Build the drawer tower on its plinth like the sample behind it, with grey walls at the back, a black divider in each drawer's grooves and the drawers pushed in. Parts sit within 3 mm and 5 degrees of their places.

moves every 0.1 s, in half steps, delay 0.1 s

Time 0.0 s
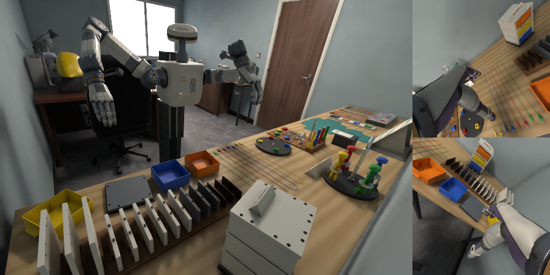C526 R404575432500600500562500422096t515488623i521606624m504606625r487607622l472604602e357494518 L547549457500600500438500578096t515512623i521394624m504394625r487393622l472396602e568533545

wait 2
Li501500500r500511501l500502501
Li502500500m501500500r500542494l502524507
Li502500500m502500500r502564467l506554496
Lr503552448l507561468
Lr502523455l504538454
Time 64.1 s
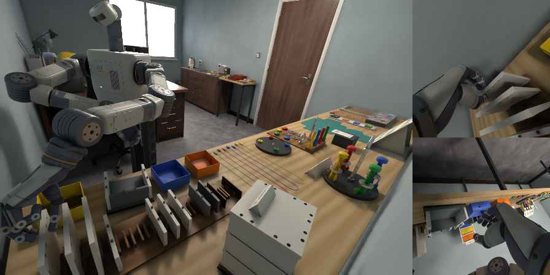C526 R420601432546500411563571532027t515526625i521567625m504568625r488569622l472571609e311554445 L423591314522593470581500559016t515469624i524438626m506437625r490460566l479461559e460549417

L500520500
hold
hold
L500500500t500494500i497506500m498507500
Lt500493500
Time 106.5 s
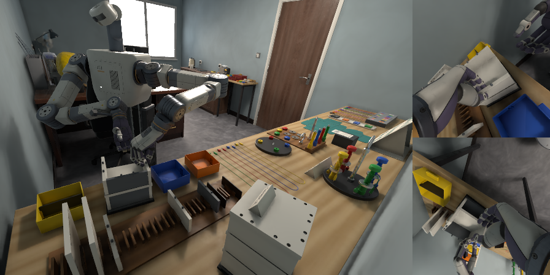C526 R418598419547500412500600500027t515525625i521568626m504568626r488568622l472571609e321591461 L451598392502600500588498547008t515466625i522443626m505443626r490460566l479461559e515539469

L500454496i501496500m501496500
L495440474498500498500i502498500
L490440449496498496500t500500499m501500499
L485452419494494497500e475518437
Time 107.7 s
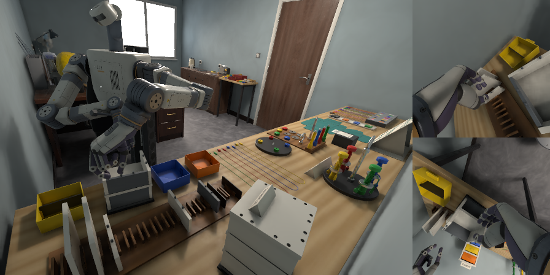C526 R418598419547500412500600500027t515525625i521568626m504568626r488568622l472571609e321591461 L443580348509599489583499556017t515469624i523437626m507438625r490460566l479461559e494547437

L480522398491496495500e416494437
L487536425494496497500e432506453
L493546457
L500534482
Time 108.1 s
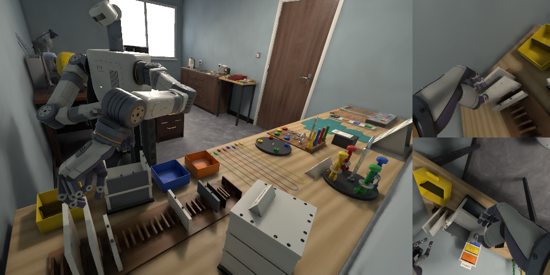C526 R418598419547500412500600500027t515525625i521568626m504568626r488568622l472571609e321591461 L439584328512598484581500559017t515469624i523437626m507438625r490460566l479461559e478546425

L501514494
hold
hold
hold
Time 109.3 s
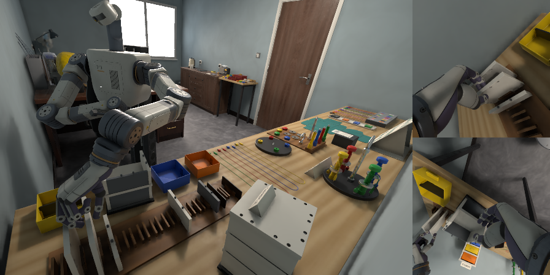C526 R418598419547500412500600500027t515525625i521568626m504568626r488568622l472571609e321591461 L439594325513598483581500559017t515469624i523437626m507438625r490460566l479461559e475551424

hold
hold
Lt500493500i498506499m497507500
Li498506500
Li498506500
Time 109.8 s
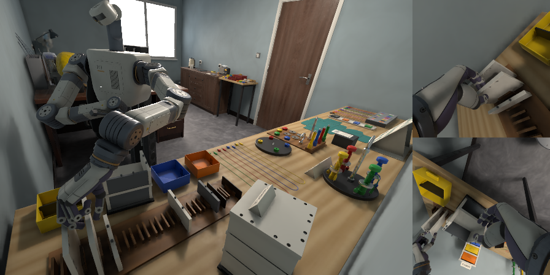C526 R418598419547500412500600500027t515525625i521568626m504568626r488568622l472571609e321591461 L439595325513598483581500559015t515468624i523438626m506439625r490460566l479461559e475551424

Lt500496500
Lt500493499i499504499m501504499
Lt501490499i499506499m501505499
Lt501488498i499507498m501506498
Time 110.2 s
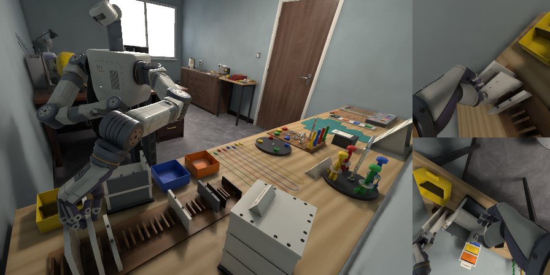C526 R418598419547500412500600500027t515525625i521568626m504568626r488568622l472571609e321591461 L439595325513598483581500559007t515465625i521443626m504443626r490460566l479461559e475551424

Lt501486497i500508497m500507497
Lt501486495i500506497m500508495
hold
hold
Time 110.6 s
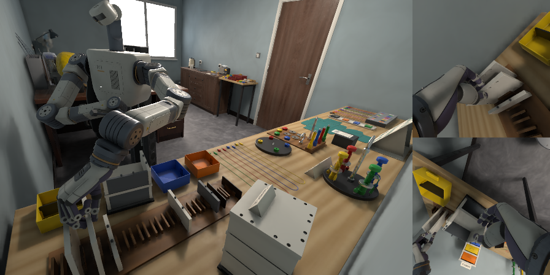C526 R418598419547500412500600500027t515525625i521568626m504568626r488568622l472571609e321591461 L439594325513598483581500559005t515464626i521443626m504444626r490460566l479461559e475551424

L500500500
R500496498 L500496500
R497474494503500494500 L500472500
R493452489507500487500e490478483 L500444500
R488446483510502479500e475466477 L498420502
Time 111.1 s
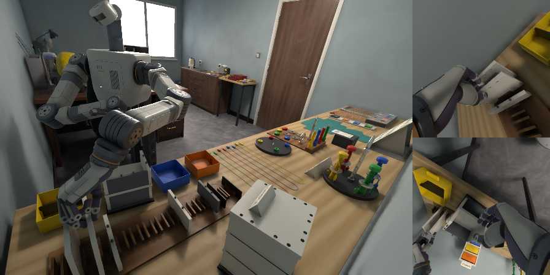C526 R418596419547500412502600501027t515525625i521568626m504568626r488568622l472571609e321590461 L439593325513598483581499559005t515464625i521443626m504444625r490460566l479461559e475550423

R483450478513502470500e463464480 L493410507
R483460476516502466500e458472489 L480404516
R483466476516502466500e460490499 L465402530
R483470476516502466500 L452404542500502500500
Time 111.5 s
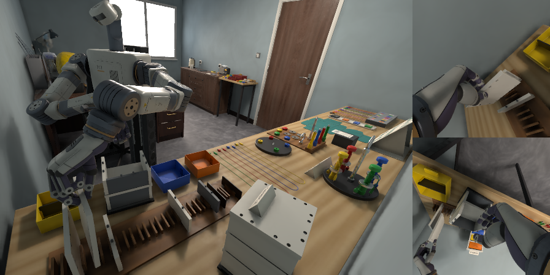C526 R415586414546499411521597510027t515525625i521568626m504568626r488568622l472571609e314584457 L437575327513598483581500559005t515463625i521443626m504444625r490460566l479461559e475543423

R483472476514502466500 L445408549500506500500
R483474474514502464500 L440414555500512500500e502466500
R485476474516502464500 L434422558502518500500e498466500
R485478474516502466500 L431432562502524502500e496474500
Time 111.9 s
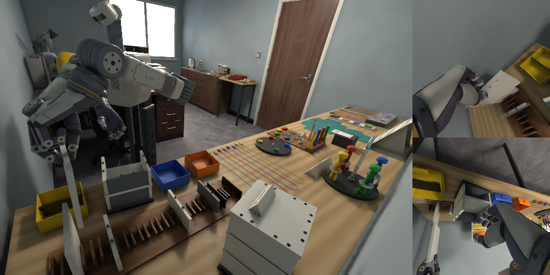C526 R412580409544498410544588519027t515525625i521568626m504568626r488568622l472571609e308586460 L426556336512598482583500556005t516463625i521442626m504444625r490460566l479461559e477537424

R485480476516502466500 L429444565500528502500
R483482474516502466500 L440474555500526500500
R485478472514502466500 L454498540500518500500
R485482472514502466500 L476510521
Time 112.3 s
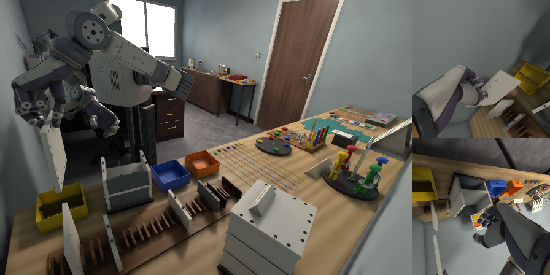C526 R408576404542498409565571528027t515525625i521568626m504568626r488568622l472571609e304589463 L412545349509598480592500540005t516463625i521442626m504444625r490460566l479461559e476533423

R484482470516502466500 L493504507
R487482471516502466500
R486482469514502466500
R484482470514502466500e500514514 L500500500500502500500
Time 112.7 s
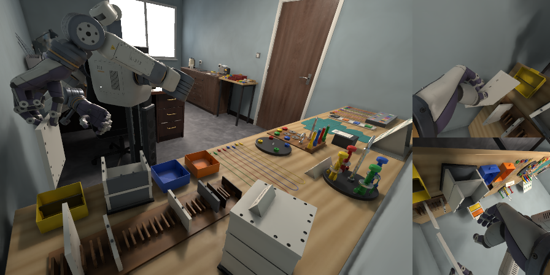C526 R405572398540499408580549534027t515525625i521568626m504568626r488568622l472571609e302591466 L409546352508598480593500537005t516463625i521442626m504444625r490460566l479461559e476534423

R484484466516502466500
R486484465516502466500
R485482461514502466500
R484480451514502466500
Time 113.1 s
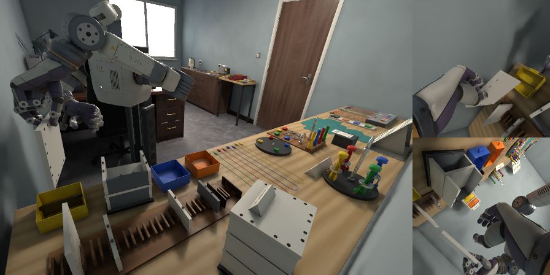C526 R402568391538500407590524537027t515525625i521568626m504568626r488568622l472571609e302593468 L409546352508598480593500536005t516463625i521442626m504444625r490460566l479461559e476534423

R485480441514502468500
R495484438510502479500e516482478
R506492445
R508496467500500498500
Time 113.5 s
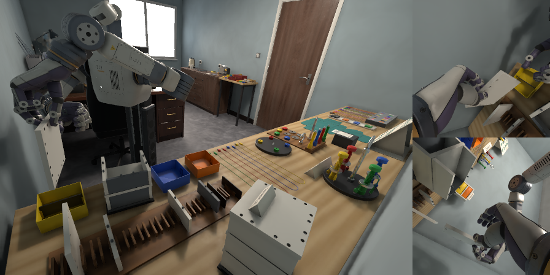C526 R399565379537500407593501537027t515525625i521568626m504568626r488568622l472571609e303591465 L409546352508598480593500536005t516463625i521442626m504444625r490460566l479461559e476534423

R503498488
hold
hold
hold
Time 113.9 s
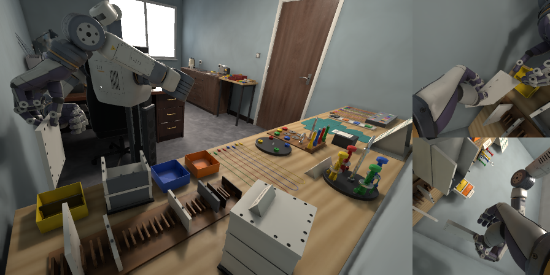C526 R400564375537500407593500537027t515525625i521568626m504568626r488568622l472571609e305589463 L409546352508598480593500536005t516463625i521442626m504444625r490460566l479461559e476534423

hold
hold
hold
R497504494498496502500
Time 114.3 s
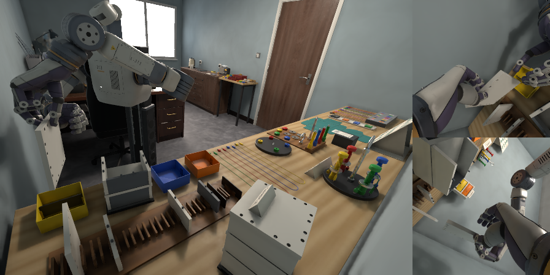C526 R400564375537500407593500537027t515525625i521568626m504568626r488568622l472571609e305589463 L409546352508598480593500536005t516463625i521442626m504444625r490460566l479461559e476534423

R492506487494492505500
R488506481493488505500
R489506477493488505500e497484490
R502502468e516484482
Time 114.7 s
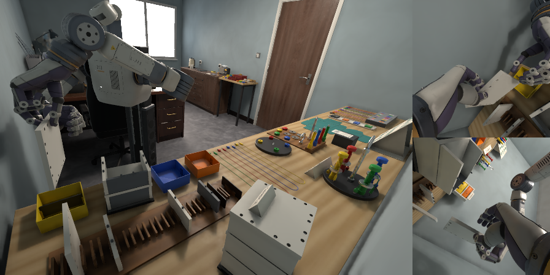C526 R399565372542498409590504542027t515525625i521568626m504568626r488568622l472571609e303586462 L409546352508598480593500536005t516463625i521442626m504444625r490460566l479461559e476534423

R517500456498498502500
R526498451
R528496448e549474474
R525498451500500500500e541466473
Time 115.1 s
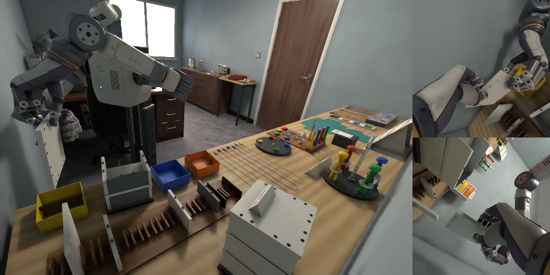C526 R402565363544497410589506544027t515525625i521568626m504568626r488568622l472571609e310583457 L409546352508598480593500536005t516463625i521442626m504444625r490460566l479461559e476534423

R521498457e535466476
R513500474e520480486
hold
hold
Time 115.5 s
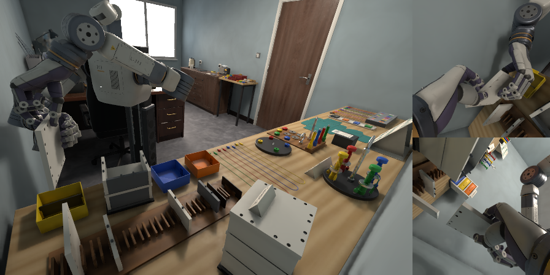C526 R406565356545497411589506544027t515525625i521568626m504568626r488568622l472571609e317577453 L409547351508598480593500536005t516463625i521442626m504444625r490460566l479461559e476534423

hold
R498500500
hold
Rt501514500i501494500m500493501
hold
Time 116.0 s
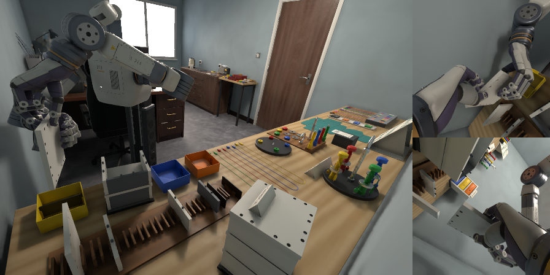C526 R406565356545497411589506544027t515525625i521568625m504568626r488568622l472571609e317577453 L409546352508598480593500536005t516463625i521442626m504444625r490460566l479461559e476534423

Ri500494501m500493501
Ri500494500m500491499
Ri499494500
Rt500503499i499493499m501490497
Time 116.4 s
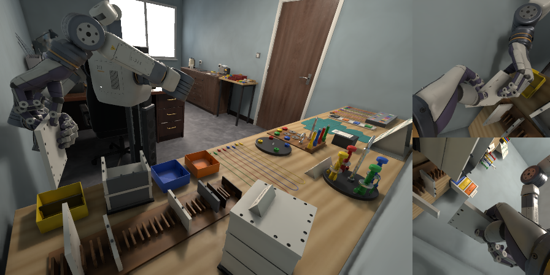C526 R406565356544497411589506544008t516538625i521561626m504560627r488568622l472571609e317577453 L409546352508598480593500536005t516463625i521442626m504444625r490460566l479461559e476534423

Rt499505497i499494499m501488494
Ri500493499m501489495
Rt499509497i500492498
Rt500516495i500491497
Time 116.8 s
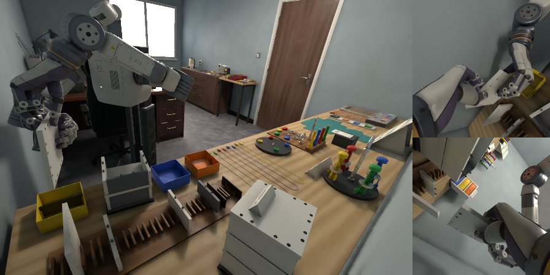C526 R406565356545497411589506544006t515534625i521556626m504555626r488568622l472571609e317577453 L409546352508598480593500536005t516463625i521442626m504444625r490460566l479461559e476534423

Rt501522493i500493497
hold
Rt498507499i499500499
Rt498509498 Lt499499500i500501500m500500501
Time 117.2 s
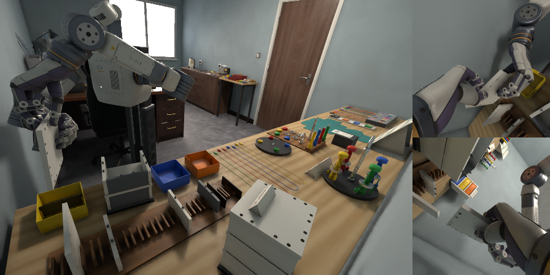C526 R406565356545497411589506544005t515536625i522555626m504556626r488568622l472571609e317577453 L409546352508598480593500536005t516463625i521442626m504444625r490460566l479461559e476534423

Rt498513497i498499499 Lt501500500i500500501m500501500
Rt499518495i498496498 Lt500502500i500498500m500498500
Rt499521493i499494498 Lt500504499i499496499m500496499
Ri500492498 L500486500t499507499i500494499m500493499
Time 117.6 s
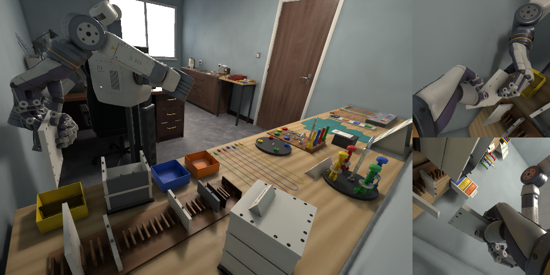C526 R406565356545497411589506544005t515536626i520557626m504556627r488568622l472571609e317577453 L409546352508598480593500536008t516465626i521441627m504443626r490460566l479461559e476534423

L500460500t499505499i502495499m501494500
L506442501t499502500i503499500m502496501
L520442502i502502500m502500501
R511506505498500504500e500494496 L547470505502498500500t500499500i501502500
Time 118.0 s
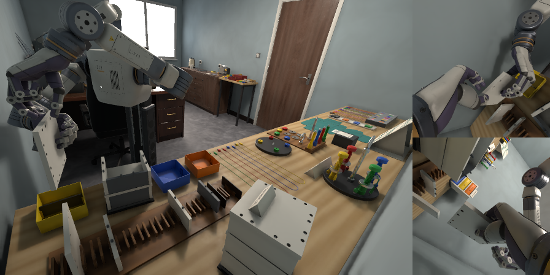C526 R406565356544497410589506544005t515537625i520557626m504557627r488568622l472571609e317577453 L410540352508598480593500536020t515470624i522435625m505436625r490460566l479461559e474530423

R531520508493500513500e499482490 L580510511502496502500
R544530513488500521500e492464485 L600544515504494504500t500499500
R544532519485500528500e483444478 L607558516504494504500
R537528524482500534500e479428474 L601560519506494503500
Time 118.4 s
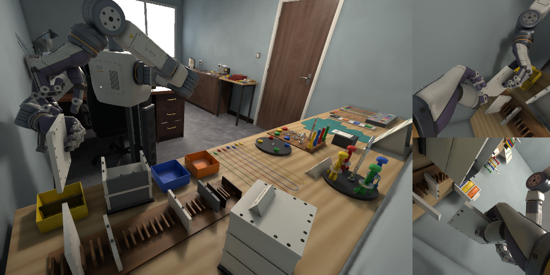C526 R411568357545497411589515544005t515537625i520557626m504557627r488568622l472571609e316574451 L424540353507598482592500538017t515469625i523437625m506437626r490460566l479461559e483532427

R529526525482500536500t496504497i501497499e485418474 L597560519506492501500
R523520526482500534500t496506496e493412475 L593558519506492501500
R521518524484500532500t495506496e500410480 L591558518504492504500
R521518524486500532500t496512495i500497499e510424485 L587556518504494504500
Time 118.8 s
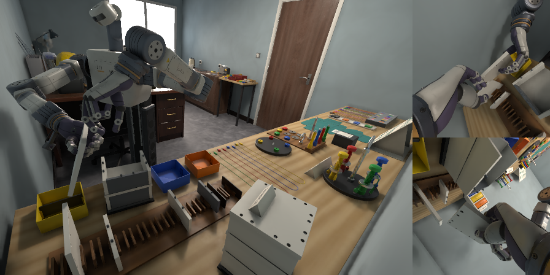C526 R417574362545496411582541540006t514535625i521556626m504555626r488568622l472571609e313558446 L444552357506599486590500543017t515469625i523437625m506437626r490460566l479461559e496538438

R521516524485500530500t497517494e511470495 L583556519506494503500
R519516524485500530500t498522493e512512501 L580554517506492503500
R517516524486500532500 L582558517506492501500
R519514524484502534500 L589562518504492502500
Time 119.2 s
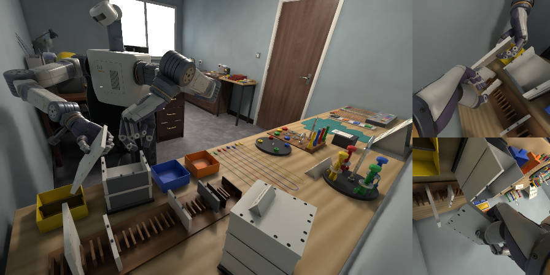C526 R422578367546496411570563534005t513537624i521557626m504556627r488568622l472571609e315550444 L462564361504599490588501548017t515469625i523437625m506437626r490460566l479461559e504541448

R519514524482502534500t495503500 L593566521506492503500
R519514528480500535500t495504500i500495499 L595568521506492503500
R517514528480500537500t495505499e524504499 L593568521506492503500
R517514528482502536500t497511496i500498499e528512501 L591568522504492504500
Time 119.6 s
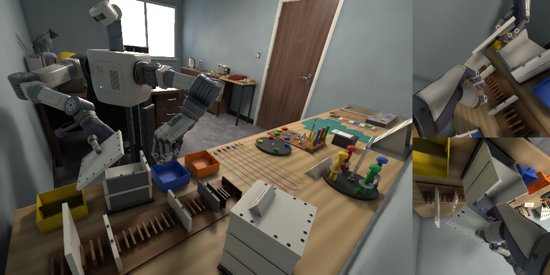C526 R425581372547496412552582524006t512535626i521557626m504556627r488568622l472571609e319551444 L481577365503600495585501553017t515469625i523437625m506437626r490460566l479461559e510542457

R518514530482502534500t497509496e529520503 L591570522504494502500
R518512530482502534500t496508497i500498499e530516503 L591572522504494502500
R516512530482500534500e532516502 L587572524504494502500
R516512532482500536500e535516504 L583574525504494502500
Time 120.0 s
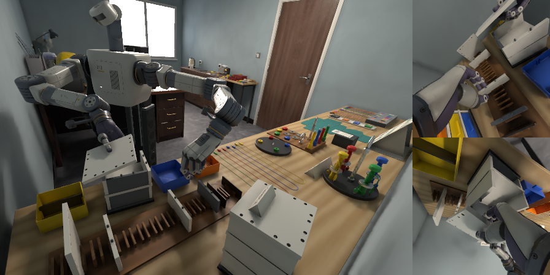C526 R429584378547497412529595512006t511535625i522556626m504555626r488568622l472571609e325554444 L500592370501600498582500557017t515469625i523437625m506437626r490460566l479461559e512542462

R514510537482502534500e535520506 L565570521
R517510542482502534500e537516506 L540562515
R513514539487502526500e529526509 L519542510
R508516533492500517500t500511497e519538512 L507516505
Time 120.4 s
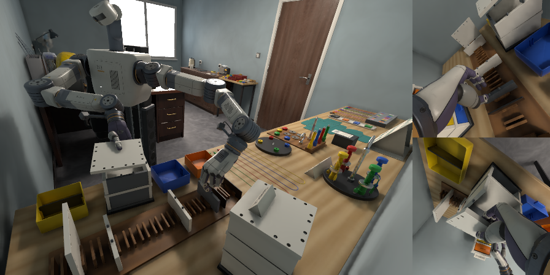C526 R432586386547497412504600499006t510534625i522556626m504555626r488568622l472571609e333558445 L514607374500600500581500559017t515469625i523437625m506437626r490460566l479461559e512545462

R503514524t501515495i500498499e509534511
R501506510498500502500t501517495e505516506
Rt501518494i500497499e502500500
Rt501519494
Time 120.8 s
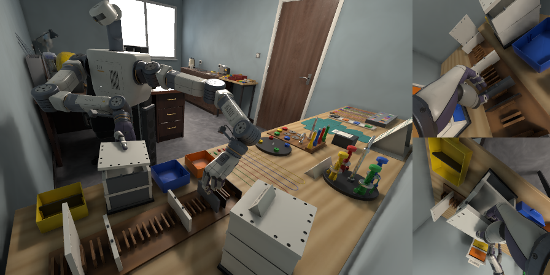C526 R433588391548498412496600495005t511536625i522557626m504556626r488568622l472571609e335564447 L514609375500600500581500559017t515469625i523437625m506437626r490460566l479461559e512545462

Rt501519493
hold
hold
R496504498502492496500
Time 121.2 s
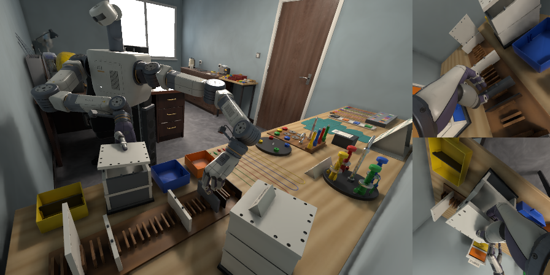C526 R433588391548498412496600495005t511538625i522558626m504557627r488568622l472571609e335563447 L515609375500600500581500559017t515469625i523437625m506437626r490460566l479461559e512545462

R492508497503486494500
R492514497503488494500
R496518498502490496500
R500520500 L500500500
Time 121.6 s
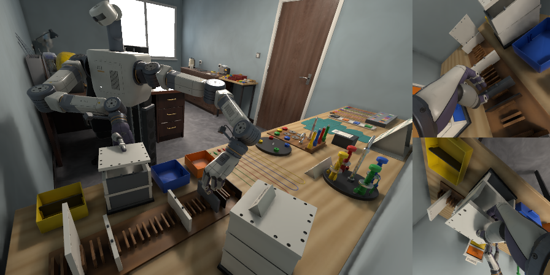C526 R432590390553497415500600497005t511538624i522558626m504558627r488568622l472571609e331564447 L514609375500600500581500559017t515469625i523437625m506437626r490460566l479461559e512545462

R500520500
R500516500e501516506
R498510500e501522508
R498508500e501524510
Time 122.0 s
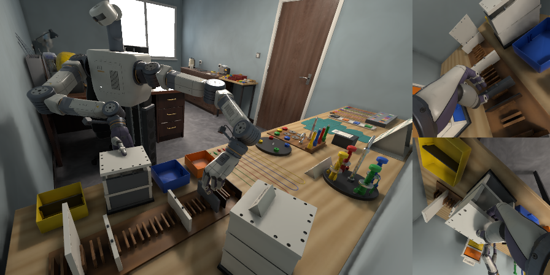C526 R433594391555497417501600497005t511538624i522558626m504558627r488568622l472571609e330567448 L514609375500600500581500559017t515469625i523437625m506437626r490460566l479461559e512545462

R500510500e503524510
R500512500
R500512500
R500508500
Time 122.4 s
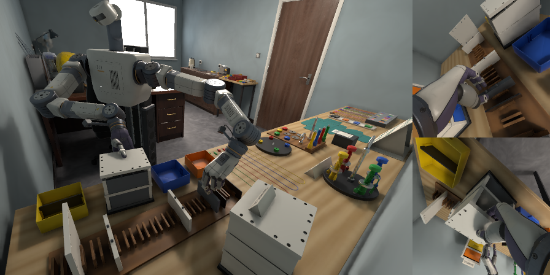C526 R432596390555497417501600497005t511538624i522558626m504558627r488568622l472571609e330571449 L514609375500600500581500559017t515469625i523437625m506437626r490460566l479461559e512545462

hold
hold
R500500500
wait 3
L498512498
